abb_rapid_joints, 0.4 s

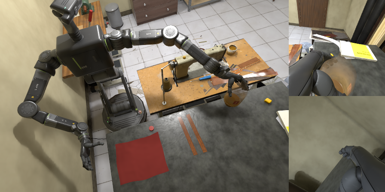R joints 81 30 -120 88 -41 -59 -133, 626 -63 165, 59 81 7, 81 -59 3, 96, tips 15 -22 117, 21 115 118, 4 116 120, -13 117 116, -28 114 96. L joints 95 76 -112 49 60 -26 113, 514 812 186, 76 5 -65, 7 -100 0, 89, tips 15 5 125, 21 -100 126, 4 -100 126, -13 -98 123, -27 -96 107. Torso joints 349. Camera 862 275 1039, -51 1 -86, 25 96 -14
T_ROB_R: MoveAbsJ [80.7,30.0,-120.1,88.3,-41.2,-58.8,-133.3], vmax, fine, tool0;
T_ROB_R: g_MoveTo 96.0;
T_ROB_R: Set_thumb [15.1,-21.8,117.4];
T_ROB_R: Set_index [20.9,115.1,118.4];
T_ROB_R: Set_middle [4.0,116.0,119.6];
T_ROB_R: Set_ring [-12.5,116.5,116.2];
T_ROB_R: Set_little [-28.1,113.5,95.6];
T_ROB_L: MoveAbsJ [94.6,75.7,-112.5,49.0,60.4,-25.9,113.2], vmax, fine, tool0;
T_ROB_L: g_MoveTo 89.5;
T_ROB_L: Set_thumb [14.8,4.8,124.6];
T_ROB_L: Set_index [20.9,-99.6,125.8];
T_ROB_L: Set_middle [4.0,-99.8,125.8];
T_ROB_L: Set_ring [-12.9,-98.0,122.7];
T_ROB_L: Set_little [-27.2,-95.5,106.8];
Set_torso [349.0];

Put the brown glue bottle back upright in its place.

T_ROB_R: MoveAbsJ [80.6,30.0,-120.1,88.3,-41.3,-58.9,-133.2], vmax, fine, tool0;
T_ROB_R: Set_thumb [15.1,-21.9,117.1];
T_ROB_R: Set_index [21.0,115.3,117.9];
T_ROB_R: Set_middle [4.0,116.4,119.6];
T_ROB_R: Set_little [-28.5,114.0,95.2];
T_ROB_L: MoveAbsJ [94.3,74.5,-116.5,47.3,61.3,-23.3,115.7], vmax, fine, tool0;
T_ROB_L: g_MoveTo 73.9;
T_ROB_L: Set_thumb [17.2,-37.7,124.1];
T_ROB_L: Set_index [20.2,-78.2,128.8];
T_ROB_L: Set_middle [4.0,-84.5,125.2];
T_ROB_L: Set_ring [-12.7,-94.0,123.3];
T_ROB_L: Set_little [-27.5,-97.1,106.5];
